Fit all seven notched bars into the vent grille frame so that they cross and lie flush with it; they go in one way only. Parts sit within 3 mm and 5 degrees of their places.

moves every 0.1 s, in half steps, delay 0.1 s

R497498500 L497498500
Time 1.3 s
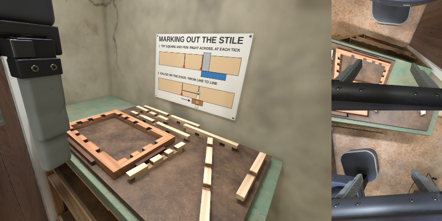C521 R468527287500600500588500453110e421452226 L398506356500600500412500547110e323443334

B504500497
B515501489
B530501479
B544501470
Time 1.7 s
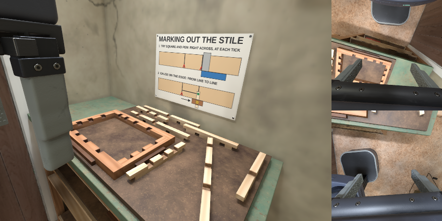C521 R469527287500600500587500451110e421452228 L401506358500600500413500549110e325443337

B553501463
L500502503 B557501460
B558501458
B553501462
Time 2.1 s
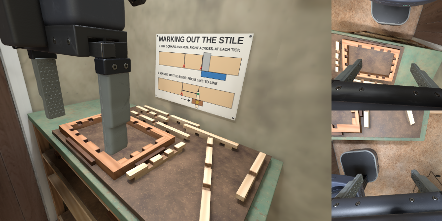C521 R481527295500600500581500442110e426452240 L421506373500600500419500558110e342443358

B545501468
B533501477
B520501486
hold
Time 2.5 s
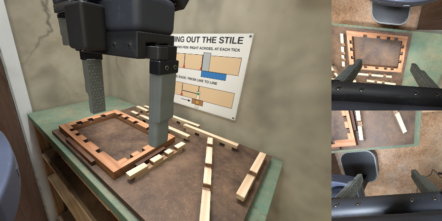C521 R491527299499600500576500435110e431452249 L438506382500600500424500565110e358443376

hold
hold
hold
hold
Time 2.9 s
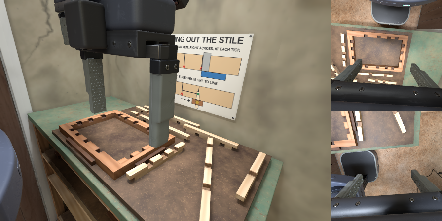C521 R491527299500600500576500435110e431452250 L438506382500600500424500565110e360443377

hold
hold
L518520489500500500460
L542542478500500500460
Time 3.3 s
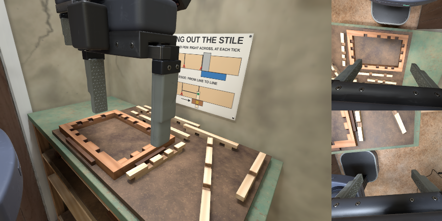C521 R491527299500600500576500435110e432452251 L439507382500600500424500565110e360443378

L560560467500502500460
L567566465500502500460
L568570464500502500460
L571570464500502497460
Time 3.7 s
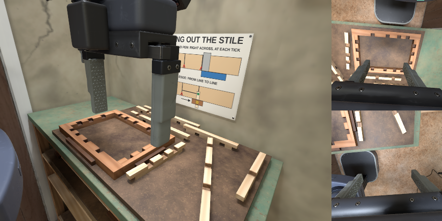C521 R491527299500600500576500435110e432452250 L452520375499600500425499566067e373447376

L571568464500502497472
L571570464
L570570462500504497500
L571570464500504497500
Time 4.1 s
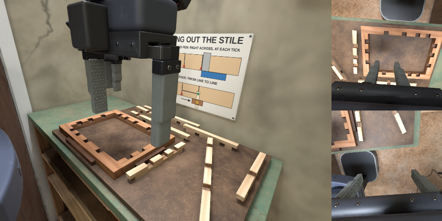C521 R491527299500600500576500435110e432452250 L468536367499600500426499567032e391455372

L571570464
L571570464501502498500
L571572461500504497500
L568570464
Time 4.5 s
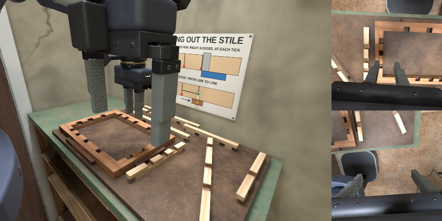C521 R491527299500600500576500435110e432452250 L484552359499600500427499569032e408469367

L566574467498502499500
L559574469
L542568478501502498500
L525552487
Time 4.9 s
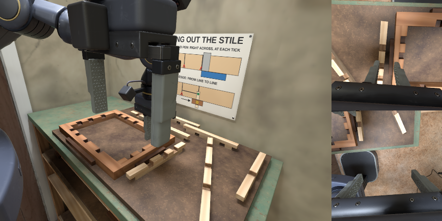C521 R491527299500600500576500435110e432452250 L498568352499600500428500570032e421490361

L510530495
L501516498
hold
L497502500
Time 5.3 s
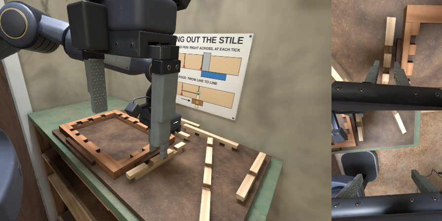C521 R491527299500600500576500435110e432452250 L500575351500600500429500570032e424498358

hold
L497498500
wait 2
L496496499
L494496500
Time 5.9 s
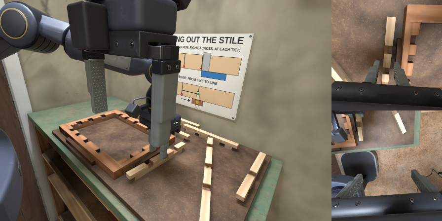C521 R491527299500600500576500435110e432452250 L500575351500600500429500570032e424498359

hold
hold
hold
L500510500
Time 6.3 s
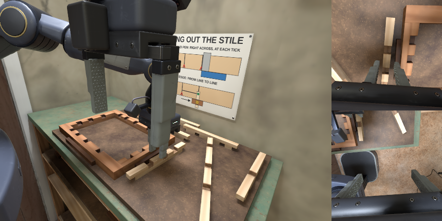C521 R491527299500600500576500435110e432452250 L500574351500600500429500570032e424497359

L500522500
L499524502
L499518502498500499500
L497510500
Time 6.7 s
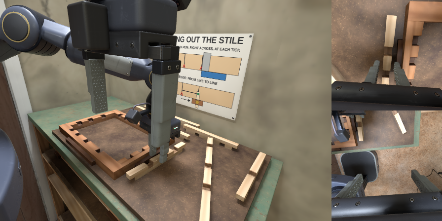C521 R491527299500600500576500435110e432452250 L500579351500600500429500570032e425500359

hold
hold
L497498500500500500468
hold
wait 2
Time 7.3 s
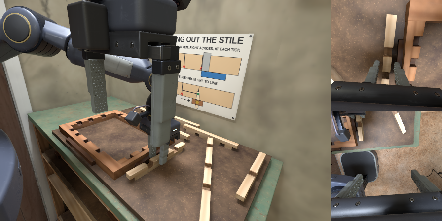C521 R491527299500600500576500435110e432452250 L500580351500600500429500570032e425500359

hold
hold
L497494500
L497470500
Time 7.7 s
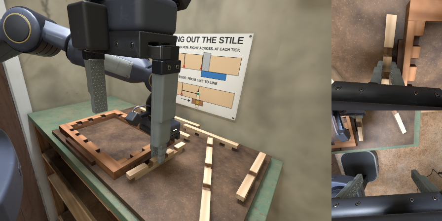C521 R491527299500600500576500435110e432452250 L500580351500600499429500570017e425500359

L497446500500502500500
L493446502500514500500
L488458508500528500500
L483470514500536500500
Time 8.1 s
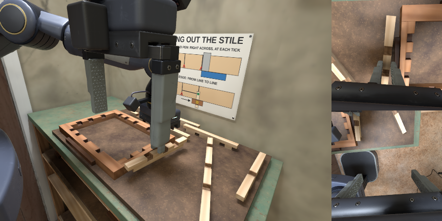C521 R491527299500600500576500435110e432452250 L500571351500600499434500575018e424496359

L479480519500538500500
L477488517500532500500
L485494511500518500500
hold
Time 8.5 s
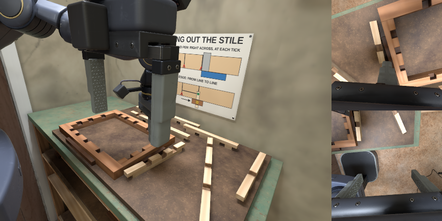C521 R491527299500600500576500435110e432452250 L496567355500600499455501589000e420489363

hold
L506508490500484500528
L516520482500468500500
L514530483502460501500
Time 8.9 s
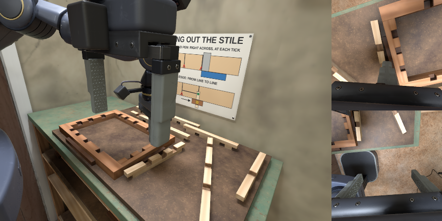C521 R491527299500600500576500435110e432452250 L497568354500600499449501586000e421490363

L509530489501464498500
L502524494501478498500
L498514499
hold
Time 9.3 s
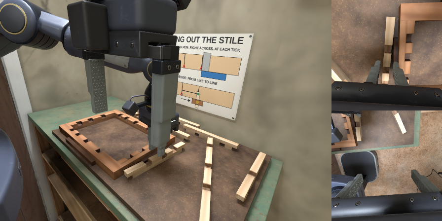C521 R491527299500600500576500435110e432452250 L499574352500600500432500573028e423496359

L497500500
hold
hold
L497510500
L497522500498498499500
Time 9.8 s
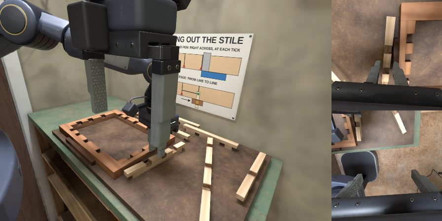C521 R491527299500600500576500435110e432452250 L499575352500600500432500573028e424496359

L497526500
L497518500
L497510500
hold
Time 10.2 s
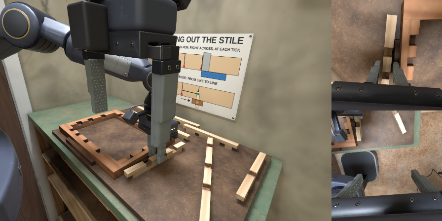C521 R491527299500600500576500435110e432452250 L499580352500600500431500573028e424498360

hold
L497498500500500500472
hold
hold
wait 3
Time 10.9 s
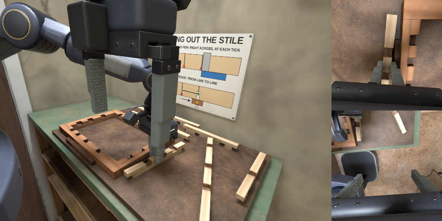C521 R491527299500600500576500435110e432452250 L499580352500600500431500573017e424498360

L498494499
L498470499
L497446500500502500500
L493444505500514500500
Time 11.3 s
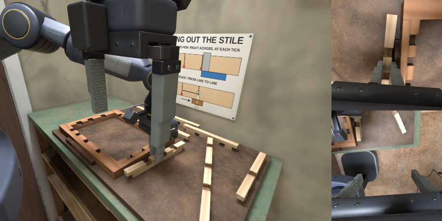C521 R491527299500600500576500435110e432452250 L499578352500600500431500573017e424498360

L488458508500528500500
L483472514500534500500
L479480519500536500500
L475486520500538500500
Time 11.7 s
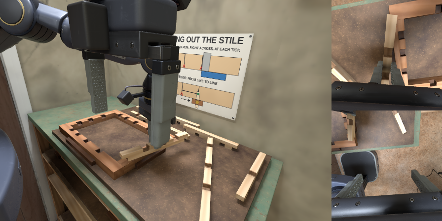C521 R491527299500600500576500435110e432452250 L498569354500600500445500583017e421491362

L475488520500538500500
L475490520500538500500
L475494520500538500500
L475496523500538500500
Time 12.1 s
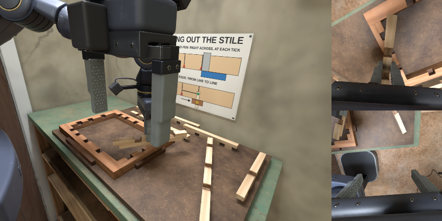C521 R491527299500600500576500435110e432452250 L493567358500600499471501596017e418485367

L473496522502538501500
L473496522500538500500
L473496522500538500500
L473496522500538500500
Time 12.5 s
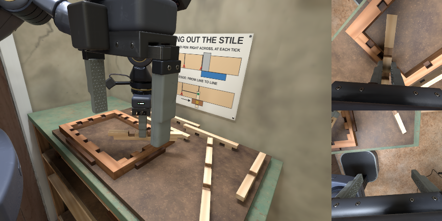C521 R491527299500600500576500435110e432452250 L488566363500600500499500600017e415480372

L475498520500538500500
L476498522500538500500
L475498523500540500500
L473498522500540500500
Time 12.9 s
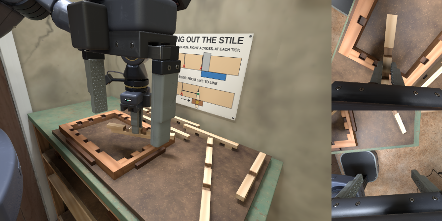C521 R491527299500600500576500435110e432452250 L483566368500600500527500596017e411477377

L473498522500538500500
L475498520500538500500
L475498523500538500500
L473498522500538500500
